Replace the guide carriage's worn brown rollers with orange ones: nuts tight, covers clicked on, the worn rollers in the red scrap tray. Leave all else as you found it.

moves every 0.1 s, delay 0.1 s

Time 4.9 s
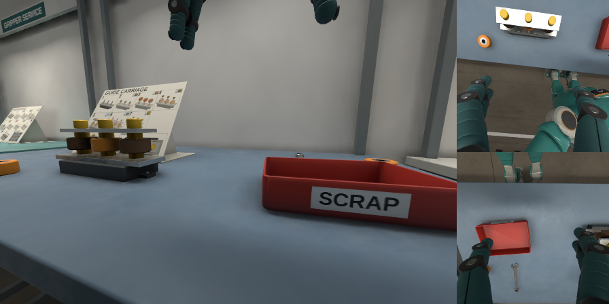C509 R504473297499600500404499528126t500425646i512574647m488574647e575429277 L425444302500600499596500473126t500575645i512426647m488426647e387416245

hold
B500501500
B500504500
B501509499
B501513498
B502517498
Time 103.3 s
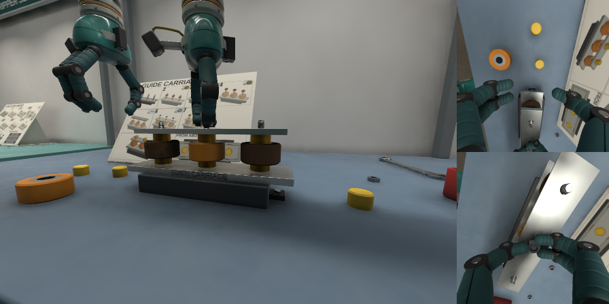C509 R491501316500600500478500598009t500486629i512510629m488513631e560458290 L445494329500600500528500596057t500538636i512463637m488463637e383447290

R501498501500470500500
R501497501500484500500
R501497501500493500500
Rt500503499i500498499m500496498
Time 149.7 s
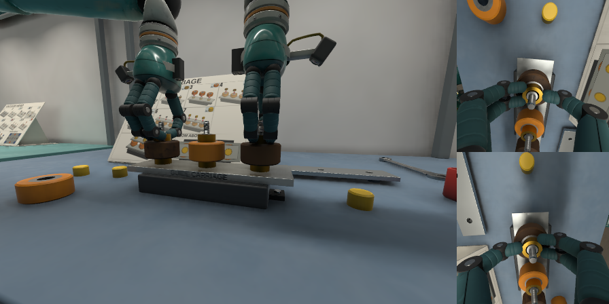C509 R512506310498600495473495404020t500478629i512514630m488517630e582450284 L471508322498600495526506596021t500521629i512483630m488483630e399451307

R500487500m500493498 L500487501
R500483500 L500483500t500494497i500507497m500508497
R500481501 L500480500t500493497e501489497
R500479500 L500479500i500507497
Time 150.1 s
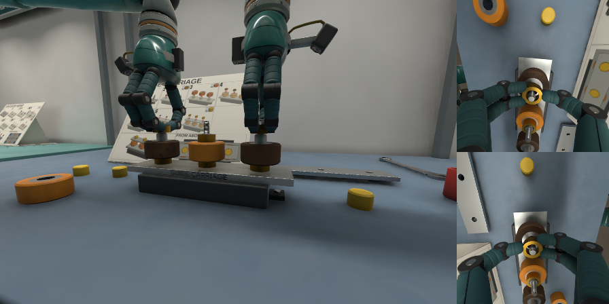C509 R512503310498600495473495404020t500479629i512514630m488517631e582447283 L471504322498600495526506596020t500521629i512483630m488483631e399449307

R502481499 L497481500m500508496
R511492494 L485490504
R523504487 L472499508
R531515483 L462508511
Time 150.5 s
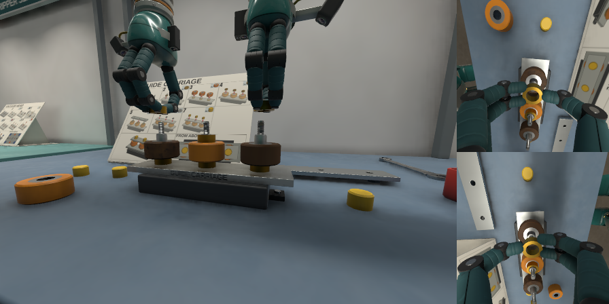C509 R514495308498600495473495404020t500479630i512514630m488517631e583444281 L468496323498600495526506596020t500521629i512484630m488483631e398446304

R534521481 L457514513
R535525480 L455518513
R535525480m500493497e535510480 L455518513
R535525480499500500500e533509478 L455518513
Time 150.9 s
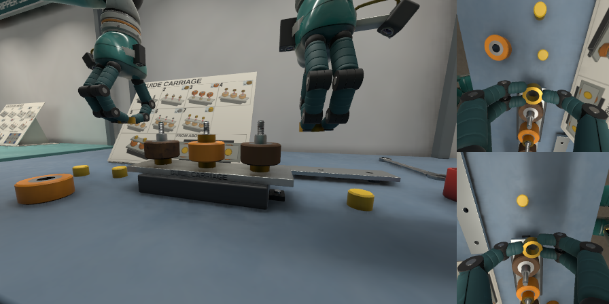C509 R526502302498600496473495404020t500479630i512514630m488517631e599448275 L453500327499600494526506596020t500521629i512484630m488483631e386449295

R535525481t500507497 L456518513
R534526481 L456518513
R533527482 L456518513
R528525484 L456518513
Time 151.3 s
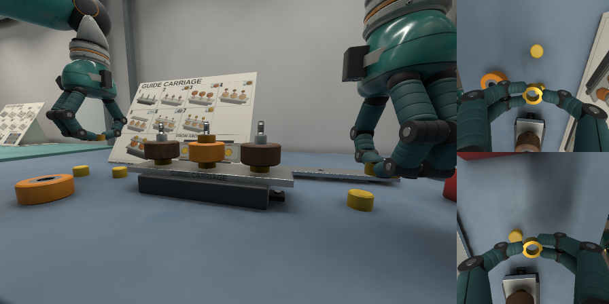C509 R542513293498600495473495404020t500479630i512514630m488517631e613453264 L433508333499600494526506596020t500521629i512484630m488483631e378451285

R521522488 L456518513501500501500
R512517493 L456519513
R504513498 L457520513
R500508500 L462520511
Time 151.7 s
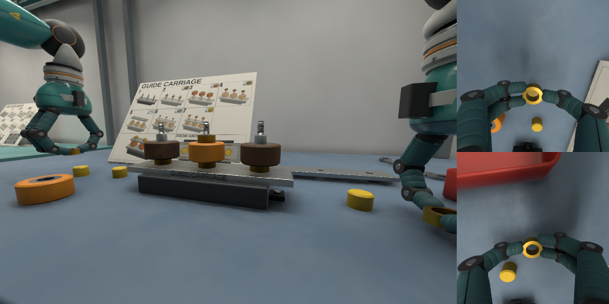C509 R553524287498600495473495404020t500479630i512514630m488517631e621458257 L413516339499600495526506596020t500521629i512484630m488483631e374451278

L471519509
L483516505
L494513502
L499508501
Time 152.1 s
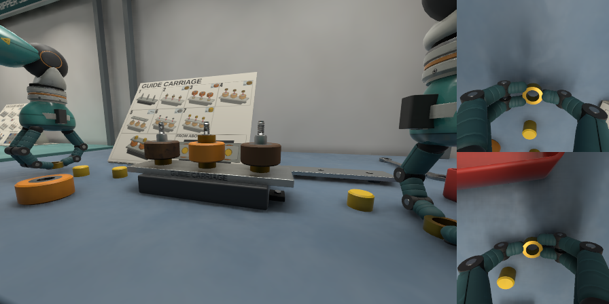C509 R553527287498600495473495404020t500479629i512514630m488517631e621459257 L398526343498600495526506596020t500521629i512484630m488483631e373452278

L500503500
hold
hold
Rt500504498i500498499m500496498 Lt500496498i500504498m500504498
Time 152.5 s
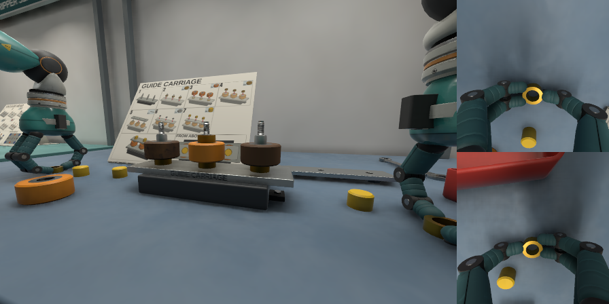C509 R553526287498600495473495404020t500479629i512514630m488517631e621459257 L398528343498600495526505596020t500521629i512484630m488483631e373452278

R500501500t500500501i500499500m500499500 L500501500t500499500i500501500m500501500
Rt500498500i500502500m500502500 L500500500t500502500i500498500m500498500
R500499500t500497500i500503500m500503500 L500498500t500503500i500497500m500497500
R501495500t500495500i500505500m500504500 L500494500t500504500i500496500m500496500
R501490500t500492500i500510500m500509500 L500489500t500508501i500491500m500491500
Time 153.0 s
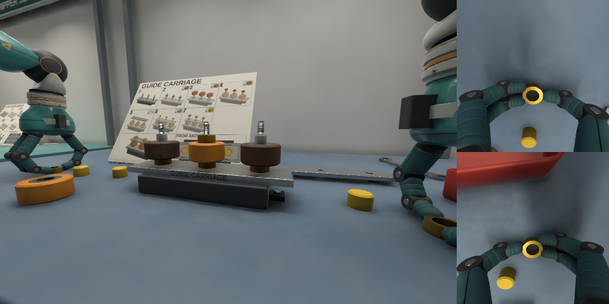C509 R553526287498600495473495404023t500477630i512516631m488519631e621459257 L398528343498600495526505596024t500523629i512482631m488482631e373452278

R500484500t500488503i500518503m500515503 L500484500t500512503i500484504m500484504
R499477501t500486510i500524514m500522514 L502479498t500515511i500477515m500477515
R497465502t500480515i500524515m500522514e496479498 L509476487501500499500t500520515i500481514m500481514
R492455504m500516511 L516476476502500499500t500515512
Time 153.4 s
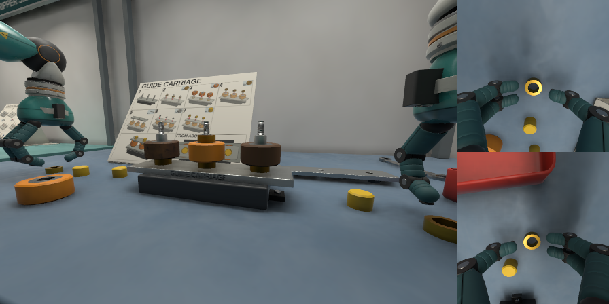C509 R553520287498600495473495404049t500466633i512532635m488532636e621456256 L398521343498600495526505596049t500534633i512468636m488467636e373451277

R482454507501500499500m500507504 L520478469i500493504m500493504e492497478
R473460511 L523480466501500500500
R463470516501500500500 L524482466m500497501
R456480519501500500500 L523484466500500499500
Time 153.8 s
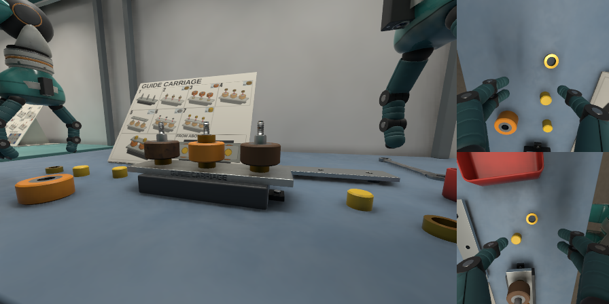C509 R546500290499600496473496404081t500450646i512548646m488548647e614446260 L407511331499600498526502597079t500549646i512453646m488453647e370449267

R453489520t500501500 L522485468500500499500
R452494521501500500500e456493529 L520486471501500499500
R451497521e455493525 L515490477
R451497520501500500500 L510493485
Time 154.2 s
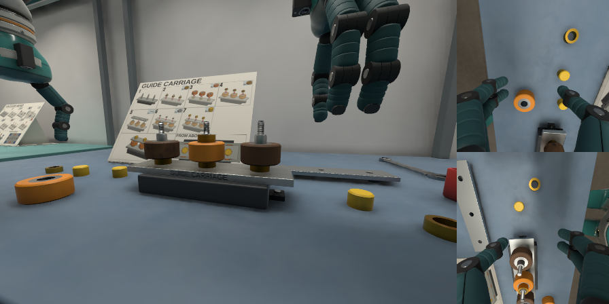C509 R526494298499600497473497404080t500451645i512548646m488548647e596442274 L416504317499600500526500597080t500549645i512452647m488452647e368448260

R452497521 L505497493
R452497521502500500500
R452497521 L500500500
R451496521
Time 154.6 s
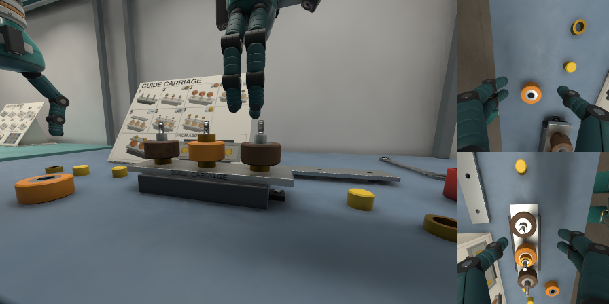C509 R505493307500600497473497404080t500451645i512548646m488548647e575441283 L419502313500600500526500597080t500549645i512452647m488452647e368448258

R451498520
R452501520502500500500
R455508519
R460515517
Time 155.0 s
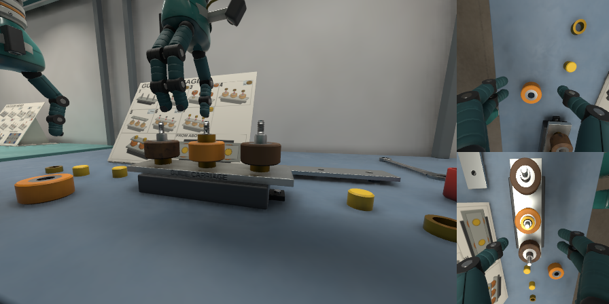C509 R483492316500600498473498404080t500451645i512548646m488548647e550442286 L419502313500600500526501597080t500549645i512452647m488452647e368448259

R474519512
R489518506
R497512502
hold
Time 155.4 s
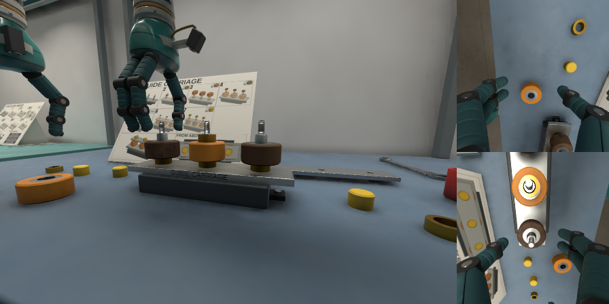C509 R471499321500600499473499404080t500451645i512548646m488548647e536447285 L419502313500600500526501597080t500549645i512452647m488452647e368448259

R500500500501500500500
hold
R500501500t500504500i500495499m500496500
R501507501t500504499i500494498m500495499
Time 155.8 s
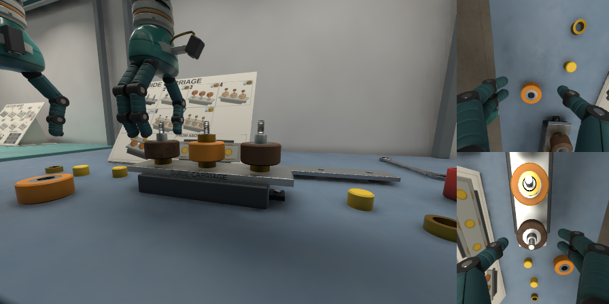C509 R471500322500600500473500404080t500451645i512548646m488548647e536447285 L419502313500600500526500597080t500549645i512452647m488452647e368448258

R502514502t500504499i500494497
R501517502t500503498i500494493m500495495
R501516500t500504495i500495493m500494493
R500513499t500505493i500495493m500495493
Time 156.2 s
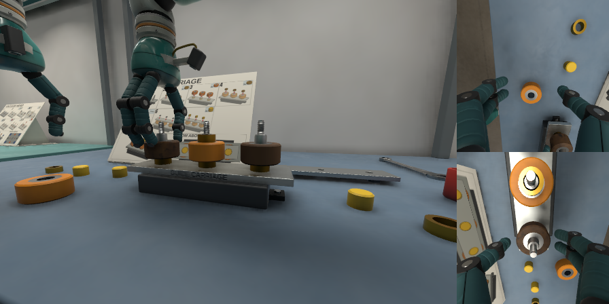C509 R471505322500600500473500404069t500456644i512541643m488543645e537450286 L419502313500600500526500597080t500549645i512452647m488452647e368448258

R500510500t500505493i500496493m500496493
R500507500t500504494i500495493m500496493
R500504500t500503496i500496495m500496494
R500503500t500502497i500495497m500495495
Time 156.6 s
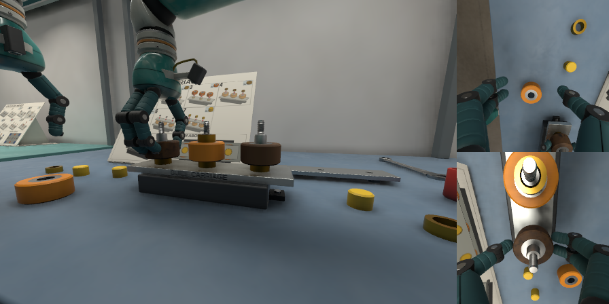C509 R471510322500600500473500404058t500461638i512535635m488537637e537452287 L419502313500600500526500597080t500549645i512452647m488452647e368448258

R500503500t500502498i500499500m500499500
Rt500502504i500498500m500498501
Rt500507503i500496499m500496500
Rt500510502i500493498m500492499
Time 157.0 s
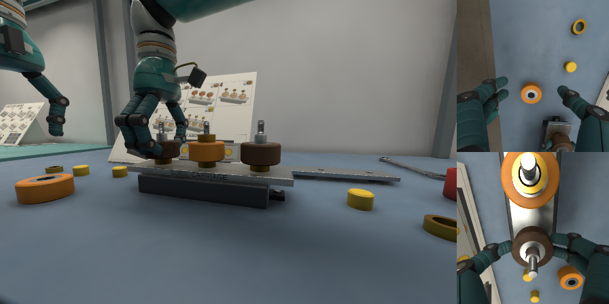C509 R471511322500600500473500404053t500463635i512532632m488534633e537453287 L419502313500600500526500597080t500549645i512452647m488452647e368448258

Rt500510499
R500500500t500510495i500491497m500491495 L501501500
R500493500t500510494 L507507498
R500485500i500492497 L515513496
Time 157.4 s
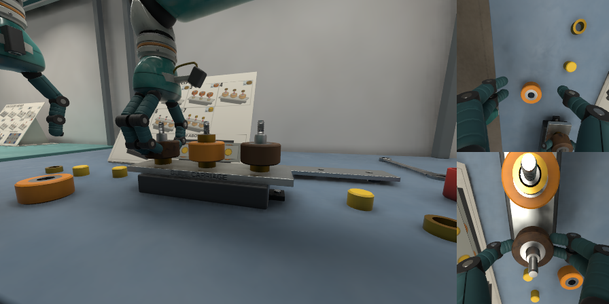C509 R471511322500600500473500404050t500465638i512531631m488533634e537452287 L419502313500600500526500597080t500549645i512452647m488452647e368448259

R500479501 L523520493
R500477501 L528525492
R500476501 L525522493
R500476501 L517515495
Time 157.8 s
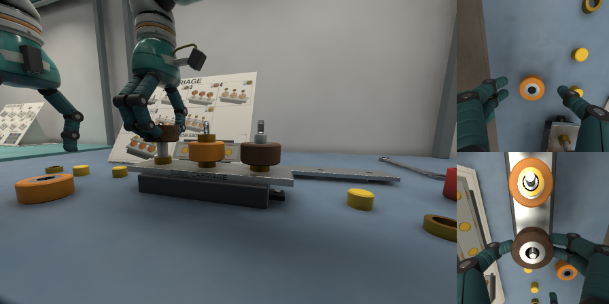C509 R471504322500600500473500404050t500464635i512530630m488532631e537449286 L426509310500600500526501597080t500549645i512452647m488452647e369448265

R499475500 L509508497
R500476499500499500500i500494499m500493499
R504476499500494500500 L500500500
R511478498500488500500
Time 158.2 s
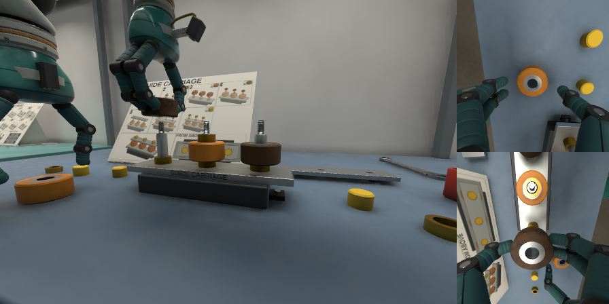C509 R471493322500600500473500404050t500464635i512530630m488532631e535444284 L433514308500600500526501597080t500549645i512452647m488452647e370449269

R524483495500485500500
R537489492500484500500
R546497490500484500500
R550504489499485500500
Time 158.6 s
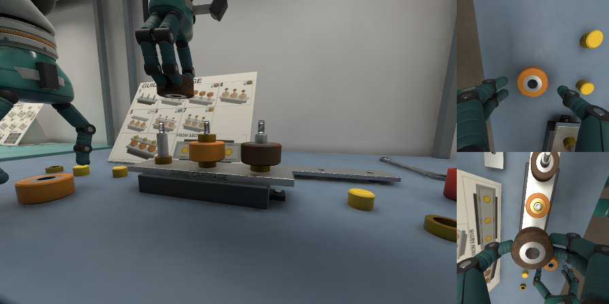C509 R481485320500600500494500400050t500464635i512530631m488532632e546440285 L433515308500600500526500597080t500549645i512452647m488452647e370449268

R551508489499486500500
R551510489499485500500
R550510488499484499500
R550510488499485499500
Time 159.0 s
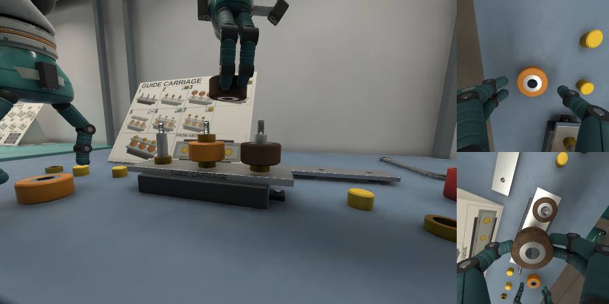C509 R501488316499600501514501401050t500464635i512530631m488532632e571442284 L433514308500600500526500597080t500549645i512452647m488452647e370449268

R550510489499485500500e548508485
R551510489499484500500e546508482
R551510489499484500500e543510480
R550509489499485500500e543511476
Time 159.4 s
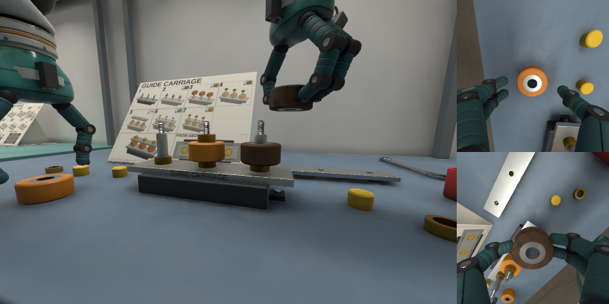C509 R526493310500600500540500408050t500464635i512530631m488532632e592446278 L433515308500600500526500597080t500549645i512452647m488452647e370449268

R550510489500485499500e541510473
R550509488500485499500
R550509489499485500500
R550511489499484500500
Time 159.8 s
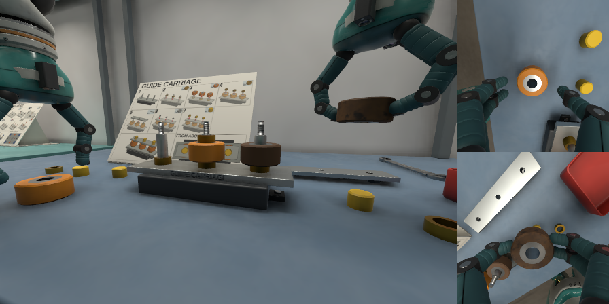C509 R548498305500600501560501420050t500464635i512530631m488532632e611451266 L433515308500600500526500597080t500549645i512452647m488452647e370449268

R550510489500484500500
R550509489500485500500
R550509489499485500500
R550510489499484499500e519502462
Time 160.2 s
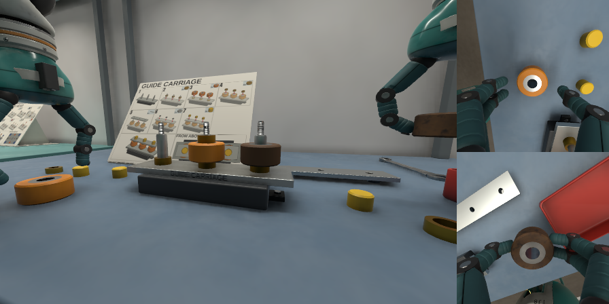C509 R570502300499600501577501436050t500464635i512530631m488532632e624455250 L433515308500600500526500597080t500549645i512452647m488452647e370449268

R550510489500484499500e516499461
R549509489500484500500e514500461
R548508489500485500500e510499465
R545509490500486500500
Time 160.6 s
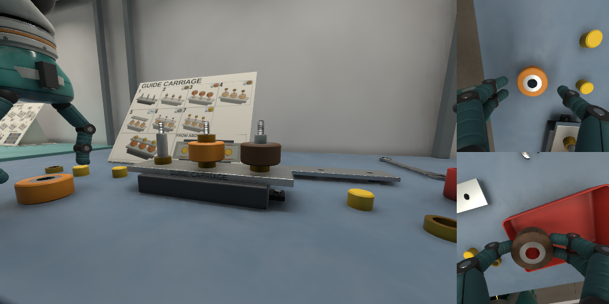C509 R592506295500600500590500456050t500464635i512530631m488532632e632456233 L433514308500600500526500597080t500549645i512452647m488452647e370449268

R535507493500489500500
R524504495500492500500
R512501497
R503500499500499499500
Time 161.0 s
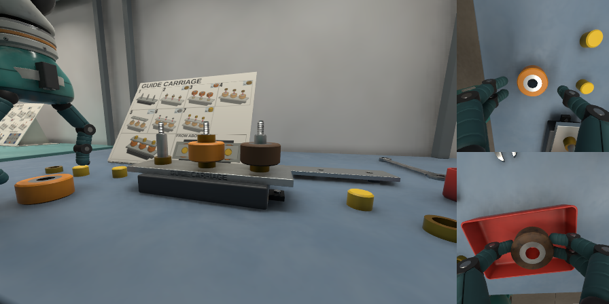C509 R608510292499600500596501472050t500464635i512531631m488532632e634455222 L433515308500600500526500597080t500549645i512452647m488452647e370449268

hold
hold
hold
hold
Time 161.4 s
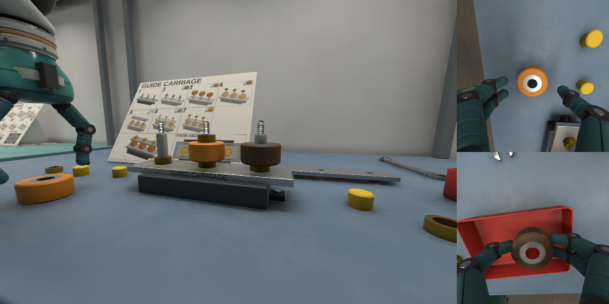C509 R609510292500600500596500473050t500464635i512531631m488532632e634455222 L433515308500600500526500597080t500549645i512452647m488452647e370449268

R500501502501497499500 L499508500t500494497i500505498m500505499
R499503504501495499500t500511496i500493498m500494499 L498515501
R498509504501494499500 L498518501i500505497m500505498
R499515503501495499500 L499516500t500494494i500506494m500506494
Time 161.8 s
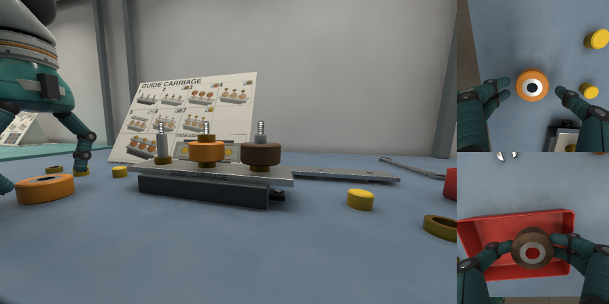C509 R608511293501600501597499477050t500465635i512531631m488533632e634456222 L432519309500600499526501597070t500544643i512457645m488456646e370449269

R500521501 L500513500t500494492i500505493m500505493
R500523500 L501510500i500505493m500504493
R500519500 L500507500t500497495i500504493m500504493
R499513500 L500504500i500504493m500504493
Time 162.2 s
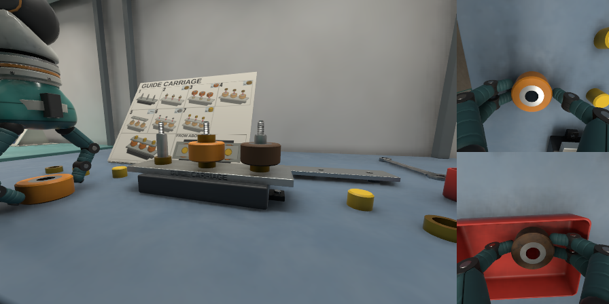C509 R608519293502600502598498481050t500465634i512531631m488533632e635458223 L432524309500600499526501597058t500538636i512463638m488462639e371449270

L500503500i500504494m500505493
R500501500 L500503500i500500501m500505495
Lt500499504i500502501m500502501
Lt500494504i500504501m500503503
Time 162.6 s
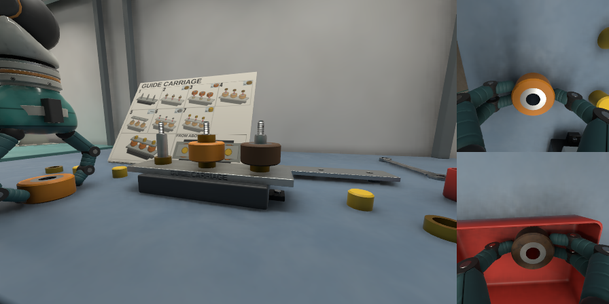C509 R608523293502600502598498481050t500465634i512531631m488533632e635459223 L432525309500600500526500597054t500537634i512466632m488466632e371449270

Lt500489502i500508498m500506502
hold
Rt500507498i500495499m500495499 Lt500489495i500509495m500508496
R500494499t500503500i500498500m500498500 L500497499500500500500
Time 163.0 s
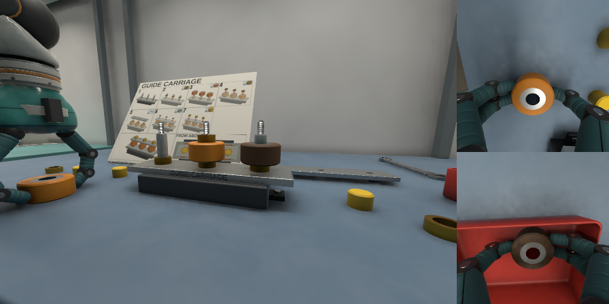C509 R608523293502600502598498481050t500465634i512531631m488533632e635459223 L432525309500600500526500597051t500535638i512467634m488467635e371449270

R500489499t500499501i500501500m500501501 L500491500t500490494
R499490500t500498503i500502501m500502503 L504479502t500489495i500507497
R500494500t500497504i500503503m500503505 L511468503
R500493500t500495506i500504505m500501505 L521462507
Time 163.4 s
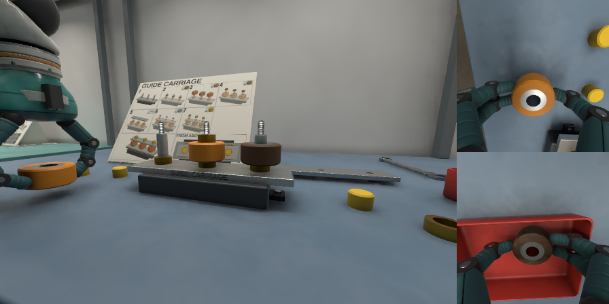C509 R608520293502600502598498481053t500463636i512532631m488535634e635458223 L433521309500600500526500597050t500535636i512468632m488468633e371449270

R500489500t500491509i500509513m500507510 L530461510
R500482501t500491507i500514513m500507508 L536463512
R499475501t500494504 L538467513e526496541
R492465501500504500500i500506504m500506503e497490505 L540470513
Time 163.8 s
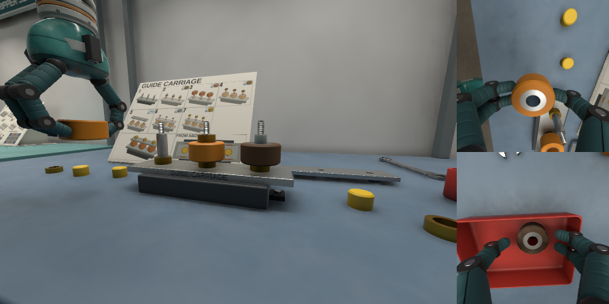C509 R608513293502600502598498481074t500453645i512545645m488543644e635457223 L447503314500600500526500597050t500535635i512468632m488467633e377449282

R483458503500509501500e495488512 L541471513
R469464506500510501500 L541479514
R457475507499509500500t500499499 L540488514m500506498
R450485509499508500500 L528501509
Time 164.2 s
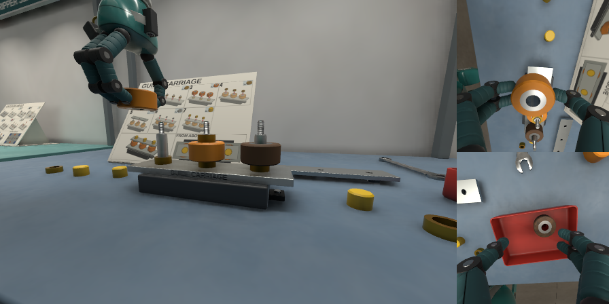C509 R600498295501600502596499471079t500452646i512548647m488547646e633453228 L463493319499600500526500597050t500535635i512468632m488467633e392446299

R448492509500508500500 L514511504
R447496509500508500500e483496538 L503510501
R446497509500508501500 L500503500
R447497509500508501500
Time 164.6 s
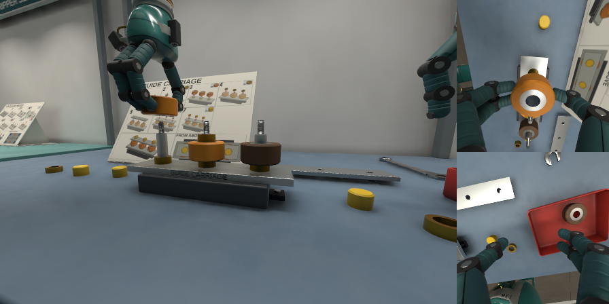C509 R575494299502600501591499458080t500451645i512548647m488548646e627452244 L471495321499600500526500597050t500535635i512468632m488467632e399447305

R448497509500507501500
R447497509500507500500
R447498509500508500500e466492535
R447497510500508501500e462491533
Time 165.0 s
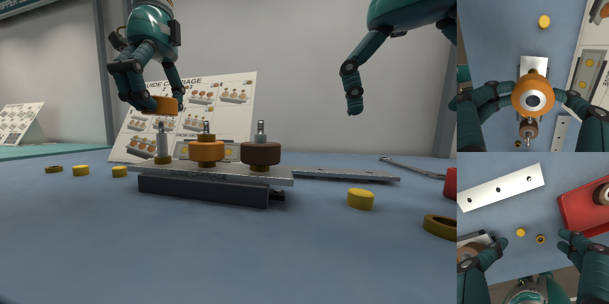C509 R551492303502600501585499448080t500451645i512548647m488548646e614450262 L471495321500600500526500597050t500535635i512468632m488467632e399447305

R447497509500508501500e461493530 Lt500489496i500506499m500506500
R447499509500507501500e458494528
R448501509501507501500
R451508509501508501500
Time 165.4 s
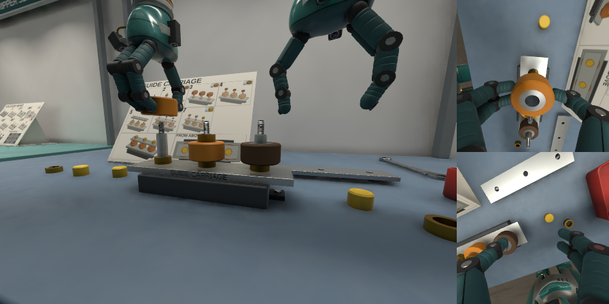C509 R531492307501600500580499439080t500451645i512548647m488548646e597447276 L471495321500600500526500597051t500535635i512467632m488467633e399447305

R457516507500508501500 L500500500
R472519504500507501500
R487519502501506501500
R496512501
